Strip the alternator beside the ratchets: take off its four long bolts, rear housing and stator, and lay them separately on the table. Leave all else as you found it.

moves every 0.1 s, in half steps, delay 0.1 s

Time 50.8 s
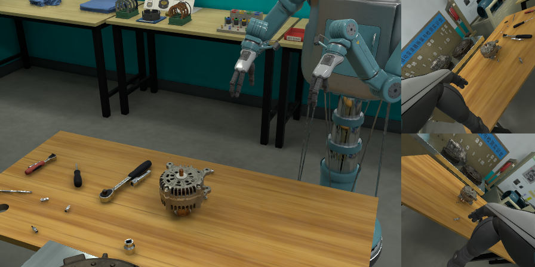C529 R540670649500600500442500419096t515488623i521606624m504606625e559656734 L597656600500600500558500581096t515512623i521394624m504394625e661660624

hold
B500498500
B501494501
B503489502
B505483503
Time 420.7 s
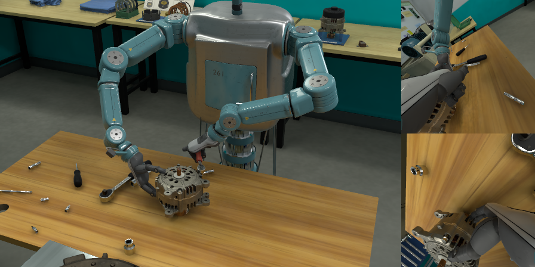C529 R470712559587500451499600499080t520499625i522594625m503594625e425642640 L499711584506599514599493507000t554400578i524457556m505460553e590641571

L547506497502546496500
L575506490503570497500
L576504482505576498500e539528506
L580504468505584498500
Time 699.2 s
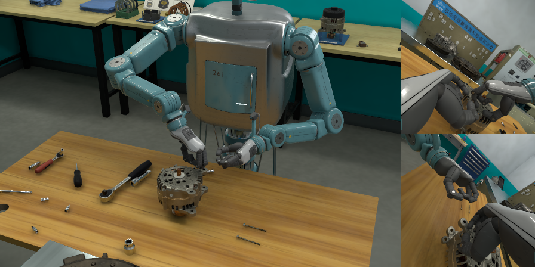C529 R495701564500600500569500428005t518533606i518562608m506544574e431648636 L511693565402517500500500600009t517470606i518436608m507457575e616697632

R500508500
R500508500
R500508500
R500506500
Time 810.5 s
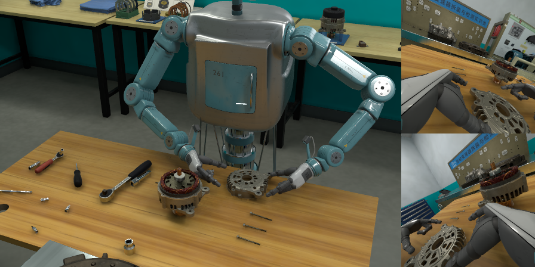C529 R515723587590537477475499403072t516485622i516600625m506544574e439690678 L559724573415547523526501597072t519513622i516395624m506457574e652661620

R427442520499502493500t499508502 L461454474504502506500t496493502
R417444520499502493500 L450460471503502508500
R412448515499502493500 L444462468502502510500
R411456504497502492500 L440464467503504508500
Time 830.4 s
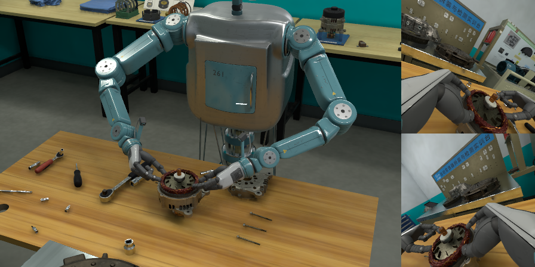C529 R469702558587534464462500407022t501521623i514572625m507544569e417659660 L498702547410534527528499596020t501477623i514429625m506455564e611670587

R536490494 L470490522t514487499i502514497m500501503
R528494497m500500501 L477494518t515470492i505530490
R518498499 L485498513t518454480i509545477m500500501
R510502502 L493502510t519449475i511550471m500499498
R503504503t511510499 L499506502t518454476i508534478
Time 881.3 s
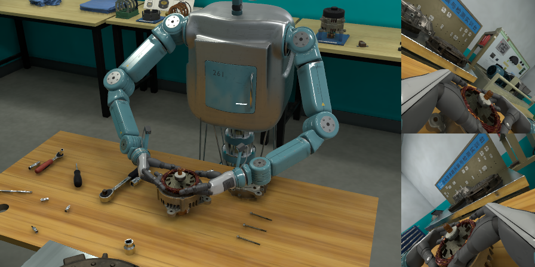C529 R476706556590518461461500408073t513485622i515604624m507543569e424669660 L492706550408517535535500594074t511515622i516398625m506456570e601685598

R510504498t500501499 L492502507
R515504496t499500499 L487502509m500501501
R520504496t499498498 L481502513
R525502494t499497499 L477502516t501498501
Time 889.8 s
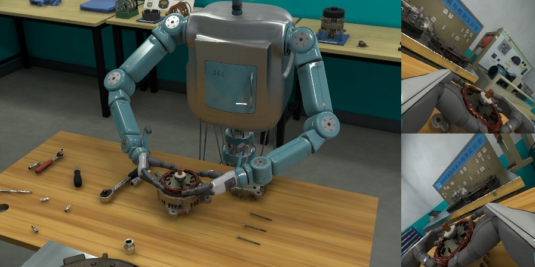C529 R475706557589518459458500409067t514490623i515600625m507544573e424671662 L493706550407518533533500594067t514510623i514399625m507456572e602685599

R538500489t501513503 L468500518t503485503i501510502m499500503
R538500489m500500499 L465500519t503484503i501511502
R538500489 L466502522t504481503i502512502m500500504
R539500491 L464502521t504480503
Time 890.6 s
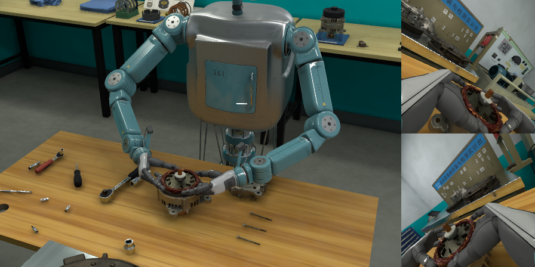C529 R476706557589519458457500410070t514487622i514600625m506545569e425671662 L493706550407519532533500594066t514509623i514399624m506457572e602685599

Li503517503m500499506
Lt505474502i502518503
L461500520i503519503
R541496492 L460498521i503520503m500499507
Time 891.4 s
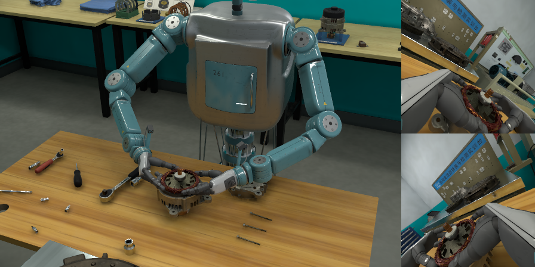C529 R476706557588520458457500410070t512487622i512601624m506545569e425671662 L493706550407520532533499595065t514508623i515399624m507457574e603684598

R540484494 L461482524i503525504
R540484494 L460482521499502506500t508472503i504526504m499499506
Li504527504
L462484522t510472503i505528503
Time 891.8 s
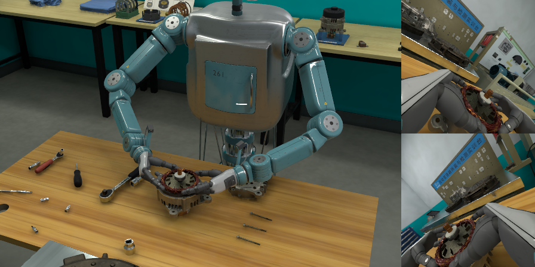C529 R476706557588520458457501410070t511488622i512601624m506545570e424672663 L492706550407520532532499595065t512509623i513399625m506457575e604683597

Rt504515503 Lt510472503i505529503
R541482492 Lt511472503i505529502
R541480492 L461480524i505530502m500498504
R541474492 L458476525t512473503
R541470492 L458472525i505531501
R543468491 L460468526i506532501
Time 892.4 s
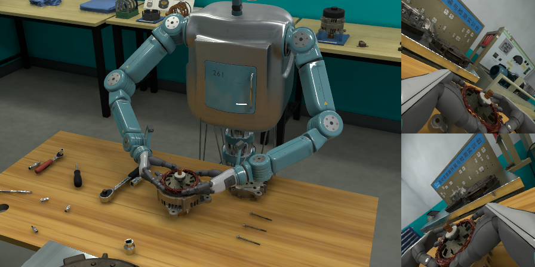C529 R476706557588520458457502410070t510489622i512602624m506545570e424671663 L492705550407520531532499595066t512509623i513400625m506457575e604683597

R545468492 Lt514474503
Li506533501m500498503
Lt516475503i506534501
Li506535501
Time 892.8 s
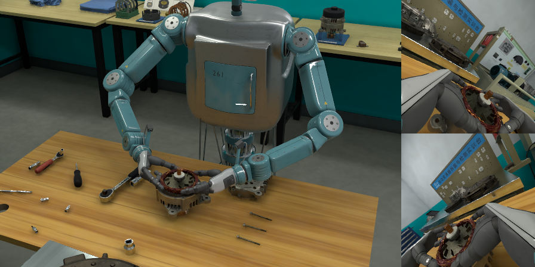C529 R476705557588520458456502410070t508489622i512602624m506545569e424671663 L492705550407520531531499595066t510509623i514400624m506457575e604682596

Lt517475503
R547470493 L464470527t518475503i506536501
R547468493 L462466527i506537500m499499503
R547466493 L462464527t519476503
R547466493 L461462528t520476503i506538500
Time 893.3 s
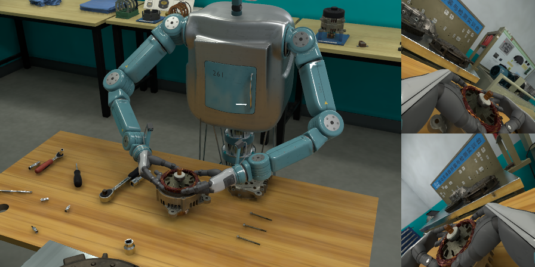C529 R476704557588520458456502410070t508489622i512602624m506545569e424671663 L492705550407521531531499595066t510510623i514401624m506456574e604682596

Lt521476503i506538500
hold
R545470492 Lt522475503
hold
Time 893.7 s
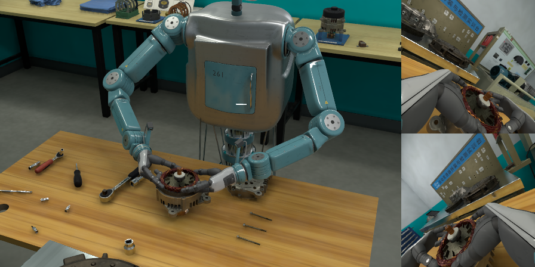C529 R476704557588520458456502410070t507489622i512602624m506545569e423671663 L492704550407521530531499595067t511510623i514401624m506457574e605681595

Lt523475503
R547468493 L464466527
R547464493 L464464527t523475502m501499503
R547462493 L463460529
R547462493 L461460528
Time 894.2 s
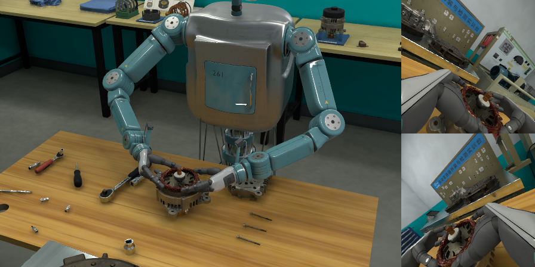C529 R476703557588520458456502410070t507489622i512602624m506545569e423671664 L492704550407521530531499595067t513511623i514401624m506457574e605681595

Li507538500
hold
hold
R548468491 Lt522475502
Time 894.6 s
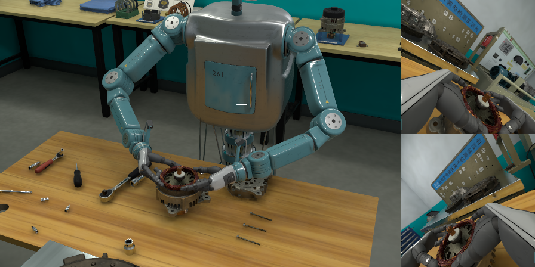C529 R476702557588520458456502410070t507489622i512602624m506545569e423670664 L492703550407521530531500595067t514511623i515401625m507456574e605680594

R548464491 L463462529
R547462493 L463458529i506537500m499500503
R547460493 L463456529
R547460493 L461458528
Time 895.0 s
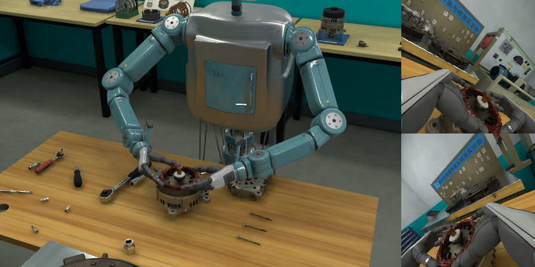C529 R476701557588520458456502410070t507489622i512602624m506545569e423670664 L492702550407521530531500595067t514511623i515401625m507457574e606679594

hold
hold
hold
hold
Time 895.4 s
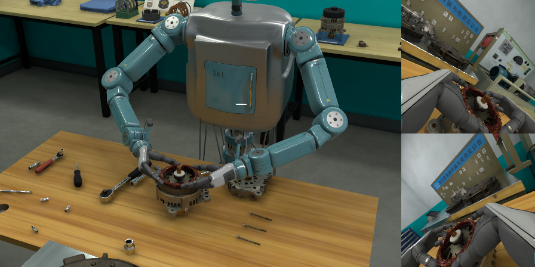C529 R476700557588520458456502410070t507489622i512602624m506545569e422670664 L492700550407521530531500595067t514511623i516401625m506457574e606678593

Lt521474502
hold
Li505537501
hold
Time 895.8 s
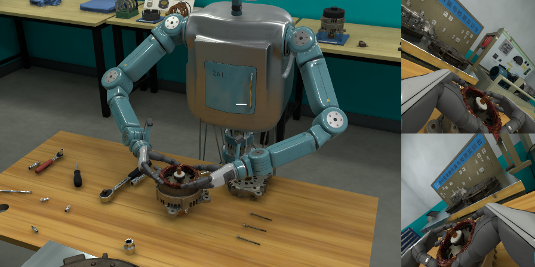C529 R476700557588520458456502410070t507489622i512602624m506545569e422670664 L492701550407521530531500595067t514511623i516401625m506457574e606678593

hold
Lm501499502
hold
Li505537500
hold
Li505538500
hold
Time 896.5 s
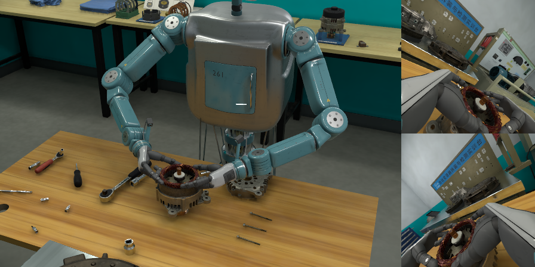C529 R476700557588520457456502410070t508489622i512602624m506545569e422670664 L492700550407521530531500595067t514511623i516401625m507457574e606678593

hold
R547468493 L463468529
L463466529i504538499m499499501
R547466493
R547466493 L461464528t520474502
R547464493 L461464528
R548486495 L464486532
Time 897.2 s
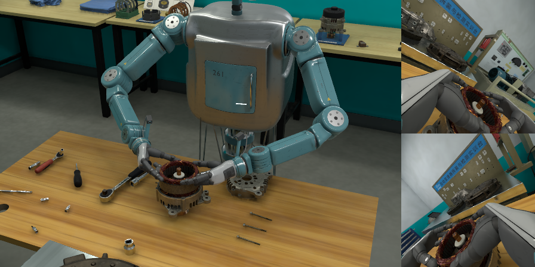C529 R476697557588519458457501410070t510489622i512602624m506545569e422669664 L492697550407520530531501595068t517512623i515402625m506456574e606677592

Lt517474502
R547486493 Lt516474502m500500502
L463486529
Lt515474503
Lt514473503
R547486493 L465486528m499500503
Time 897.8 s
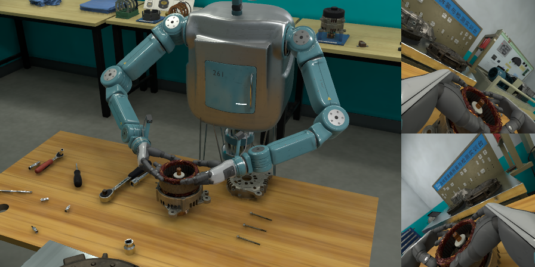C529 R476697557588520458457501410070t510489622i512602624m506545569e421668664 L492697550407520530531501595068t517512623i515402625m506456574e607676591

R544482494 L467484529t513473503
R544478496 L467480529
R542474495 L468474527i505537500
R542470495 L468470527t512473503
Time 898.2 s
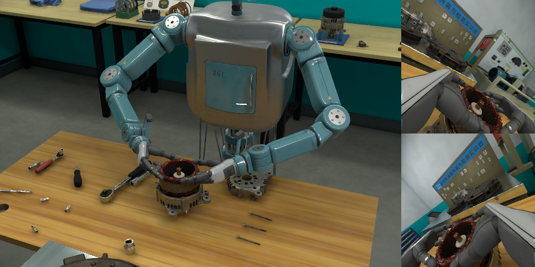C529 R476696557588520458457501410070t510489622i512602624m506545569e421668664 L492696550407520530531501595067t517512623i515402625m505457574e607675590

R542466495 L468466527
R540462494 L469464525t511472503
R540456494 L469456525i504536500m501499503
R539450496 L469450525t511472503
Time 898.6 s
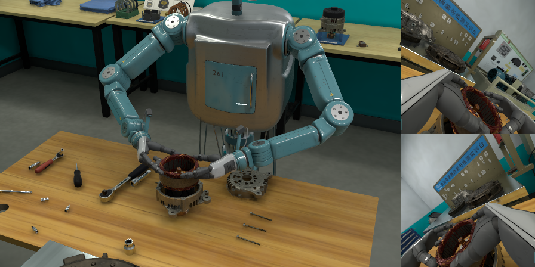C529 R476691557588520458457501410070t510489622i512602624m506545569e420667665 L492691550407520531531501595067t516512623i516402625m505457574e609671587

R539442496 L469442525
R542438495 L474438523t510472503
R548436491 L480438520m500499502
R559442485497492497500 L493444515503502503500t510472503
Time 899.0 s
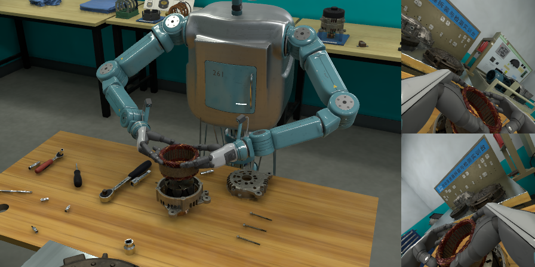C529 R476681557588520458457500410070t510489622i512602624m506545569e418664665 L492681550407519531531500595067t516512623i516402625m507457574e611661581

R573452480497490497500 L510454507503498503500
R586464475497486497500 L527468499500496504500t509472503i503536500
R596474471495484496500 L538480493500494504500
R597480469497484497500 L542488488503492503500
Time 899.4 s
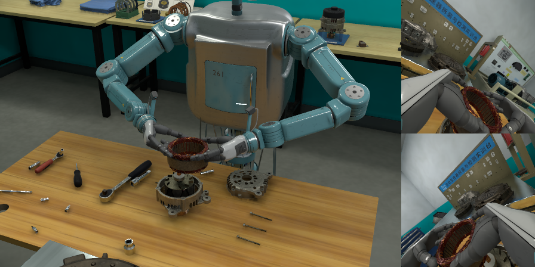C529 R485674553590520462461500408070t510489623i512602624m506545569e419661660 L501674546406519527527500596068t516512623i516402625m507457574e618652580

R591486473497484497500 L538492489503492503500
R577488480497484497500 L527494493501492503500t508471503
R562488488 L514496498i503535500m499500501
R548488495497490497500 L500494500500498504500t507471503
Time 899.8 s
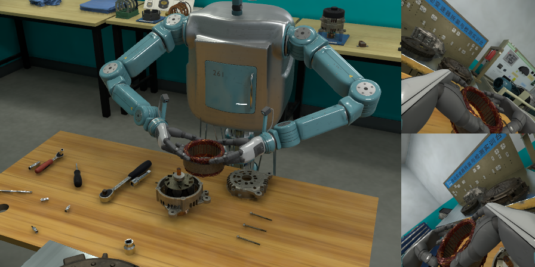C529 R496673548593520469468500405069t510490623i511603623m506545570e423658649 L513674542404519520521500598068t516512623i516403625m507456575e627652585

hold
Lt506471503
L481494507499500502500
Lt505470503
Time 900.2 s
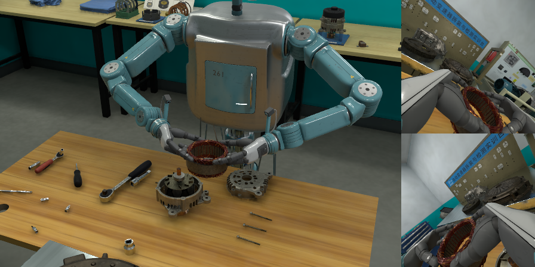C529 R497673547593520470469500405069t510490623i511603623m506545570e425657647 L514674541404518520520500598068t516512623i516403625m506457575e629653586

hold
Li502534500 B500502500
Lt504470503 B500510500
Lm501500500 B500521500
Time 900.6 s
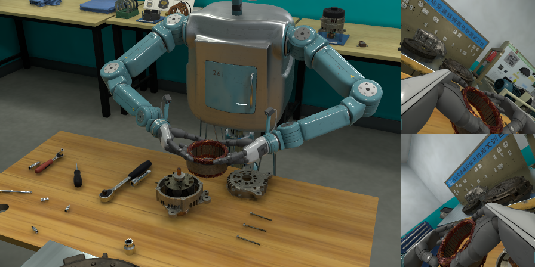C529 R497673547593520470469500405069t510491623i511603623m506545570e425657647 L515674541404519519520500598067t516512623i516403625m506457575e629653586

L487494505501500503500 B500532500
Lt504470503 B500542500
Lm500500499 B500550500
Lt504469503 B500556500
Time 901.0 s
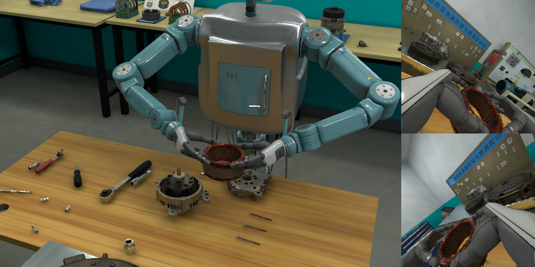C529 R512673541593520470469500405069t510491623i511603623m506545570e437657642 L529674535404519519520500598067t515512623i515403625m507457575e641652581

B500561500
R531488503 B500565500
L481494507t504469503 B500566500
B500565500
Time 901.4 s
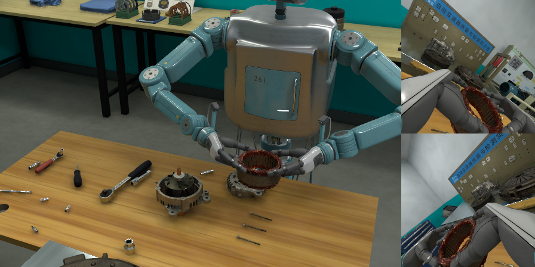C529 R537673531593520470469500405069t510491623i511603623m506545570e461657632 L554674525404519519520500598067t514512623i515403625m506456574e665652571

B500563500
B500559500
B500553500
B500545500
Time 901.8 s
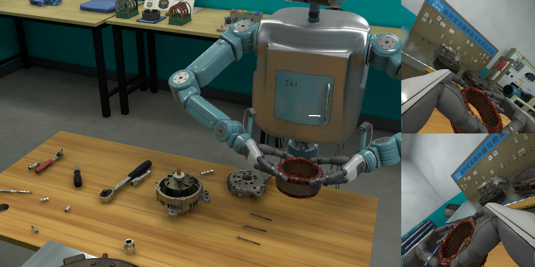C529 R562673520593520470469500405069t510491623i511603623m506545570e487657621 L579674515404518519520499598067t513512623i515403625m506456574e691652560

B500537500
Li503535500 B500527500
B500516500
hold
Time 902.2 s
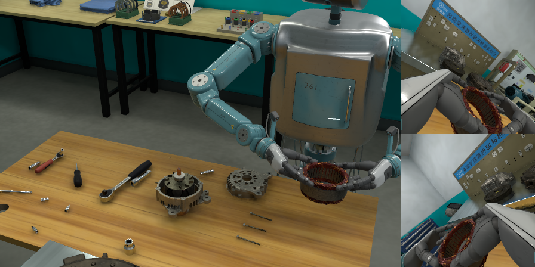C529 R576673515593520470469500405069t510491623i511603623m506545570e503657615 L593674509404518519520499598067t513512623i515403625m506456574e707652554

hold
hold
Lt506468503
hold
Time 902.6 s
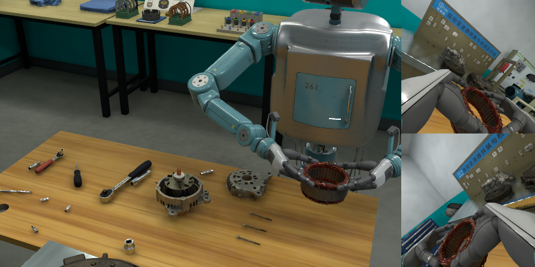C529 R576673515593520470469500405069t510491623i511603623m506545570e504657615 L593674509404519519520499598067t513512623i515403625m506456574e708652554

hold
Li503536499
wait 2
R530492502 L481496509
R532502501 L476504509
R535514500 L474518510
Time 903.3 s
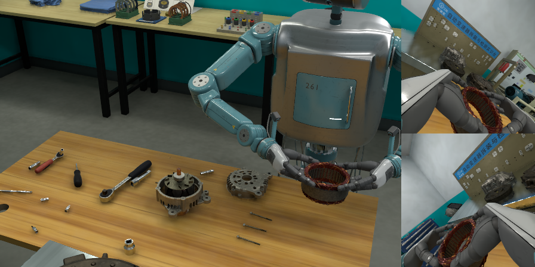C529 R576673515593520470469500405069t510491623i511603623m506545570e504657614 L593674509404519519519500598067t513512622i515403625m506456574e708652554

R538532499 L473538512
R538550498498492495500 L473554512
R538568498 L471570511501500503500
R537574495497492497500 L470580508
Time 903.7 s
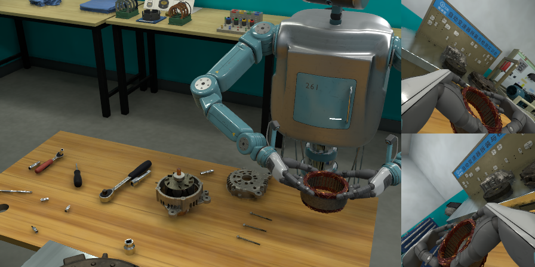C529 R576682514593520470470500405069t510491623i512603623m506545570e506659613 L593682508404519519519500598067t513512622i515403625m506456574e706661557

R538576498497492497500 L472582509500498504500
R540570498497492497500 L474580510
R542564499 L474572510
R542556499 L472564509501500503500
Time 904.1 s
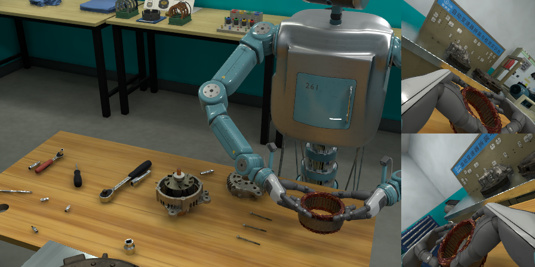C529 R576699513594520472471500404069t510491623i512603623m506545570e512663610 L593700508403518517517500599067t512512622i515403625m506456574e698681570

R542550499498492495500 L471556511t508467503
R542544499 L470548513499500502500
R544536500 L470540513m499500501
R544528500 L470532513
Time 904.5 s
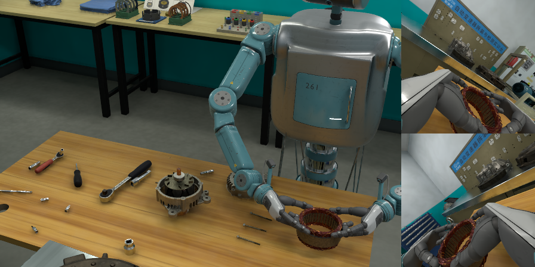C529 R576712512594519473472500404069t510491623i512603623m506545570e520667607 L593713507403519516516500599067t512512622i515403625m506456574e688691578

R544518500 L467522514
R546508501 L467512514
hold
R546490501
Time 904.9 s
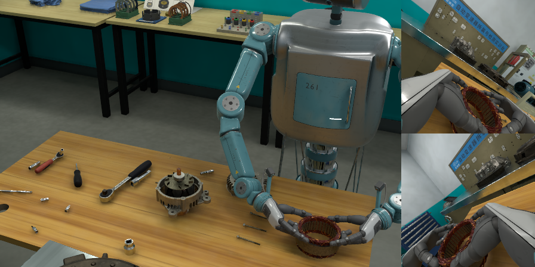C529 R576719512594520473472500404069t510490623i512603623m506545570e526670605 L593719507403519516516500599067t513512622i515403625m505457574e683694581

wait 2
L467492514t508467503m501500500
R544492500 L467494514
R544494500 L467496514
R546494501 L467498514i504537499
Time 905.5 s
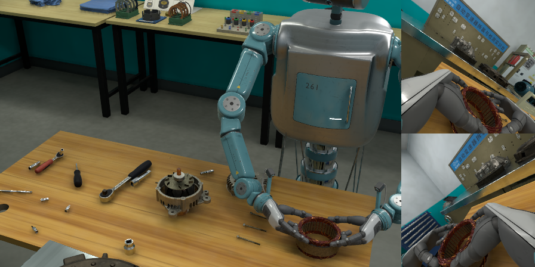C529 R576719512594520473472500404069t510490623i512603623m506545570e527670605 L593720507403519516516500599067t513512622i515403625m506457574e682694581

R546494501 L467498514
hold
hold
Lm500500501
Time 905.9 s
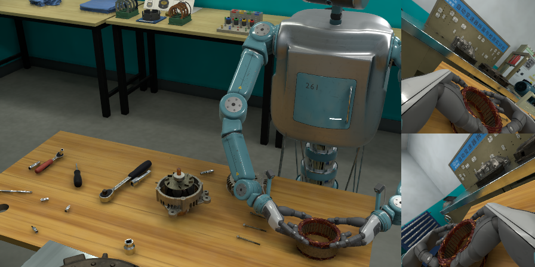C529 R576720512594520473472500404069t509490623i512603623m506545570e528671605 L593721507403519516516500599067t513512623i515403625m506457574e681694581

R545490503
R545492503 L469496515
R546494501 L469498515
R546496501 L467500514t508466502
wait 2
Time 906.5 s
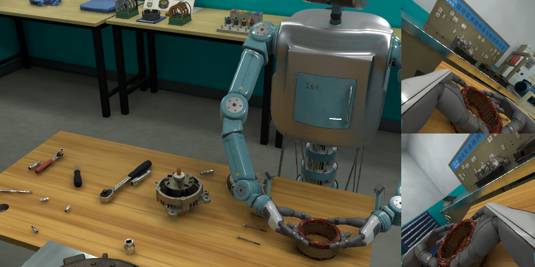C529 R576721512594520473472500404069t511490623i512603623m506545570e529671605 L593721507403519516516500599067t515512623i516403625m506457575e681694581

R548492502 Lt506467502
L470496513t505467502
Lm499500500
R548494502 L469498515
R548496502 L469500515t504468502m500500499
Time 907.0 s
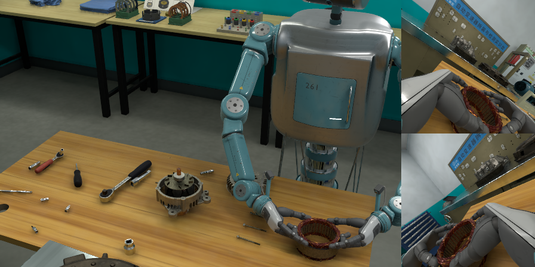C529 R575721512594520473472500404069t511490623i512603623m506545570e529671605 L593722507403519516516500599067t515511623i516402625m506456575e681694581

R548498502 L469502515
R549500502497494497500 L469504515
R549500504 L469504515i502537499
L469504515t502468502
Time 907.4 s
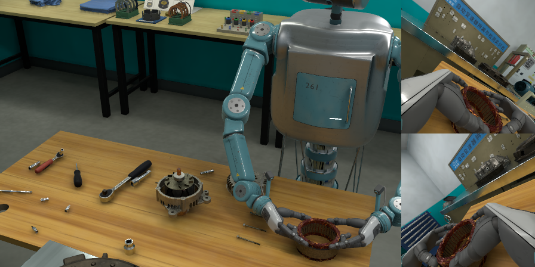C529 R575721512594520473472500404069t512490623i512603623m506545570e530671604 L593722507403519516516500599067t516511623i516402625m506456574e680694581

L469504515501500503500m500500501
Lt501469502
Ri504488503 Lt501471503i502536500
R544498504t502506502i502494502m500499501 L472502514t500479504i502528503
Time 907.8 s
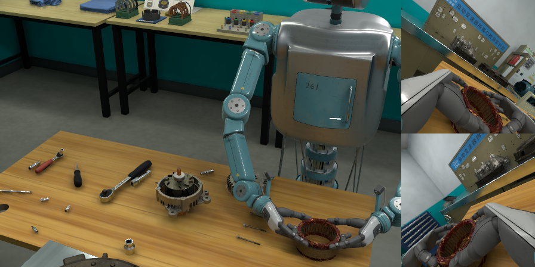C529 R575721512594520473472500404069t512490623i512603623m506545570e530671604 L593722507403518516516500599067t516511623i516402625m506456573e680694581

R537496506t500499500i499500500m500500501 L480500511t499482504i501524504m500500502
R530494507i500501500 L487500509t499484503i501522504
R521492507t500499500i500501500m500500501 L494498508t499485503i501519503
R512492508t500498500i500501500 L500496504t499486503i501517503
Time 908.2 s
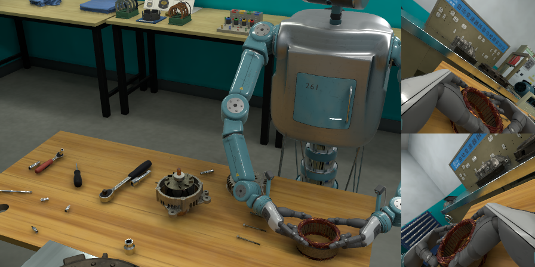C529 R576721513595519473473500404072t512488623i511606623m506546569e529671605 L593722507403518516516499599068t515514622i516404627m506456575e680694581

R502492505t500497499i500502499 L505496502i501514502m500500499
R490492507t502498499i503503499m500500502 L513496499i501511502
R481492507t502500500i503501500m500500503 L520492496i501506501
R473490507t502502501i503499501m500498504 L522488495t501489502i501501500
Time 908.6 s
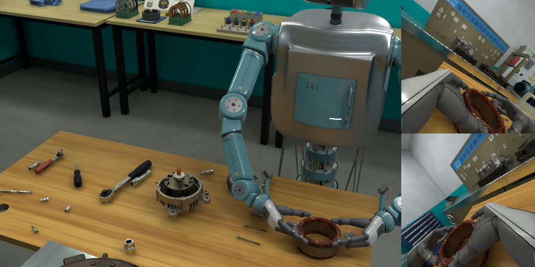C529 R575720514595518475474500403077t513485622i513608622m506546571e527671605 L596721507403518516516499599061t514509623i516411628m506456574e682694582

R473482507t502502501 L523482493t501493501i500496499
R480478506i501498501 L520478494t502497501i500488498
R488474503 L512476497t501506499i499482496
R491466500 L508464497t501510499i499484496
